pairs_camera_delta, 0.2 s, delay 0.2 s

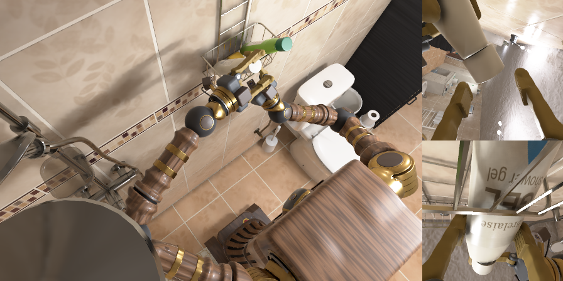R 84 -203 804, -63 -54 -55, -60 80 -10, 61. L 125 -179 718, 71 -65 26, -41 -69 -60, 60. Camera 2215, 2 -39 -92

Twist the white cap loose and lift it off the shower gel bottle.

R: position x=+0 y=+0 z=+0 grip=-11 | L: position x=+3 y=+19 z=-18 rotation rx=+14.9 ry=-35.6 rz=+20.5
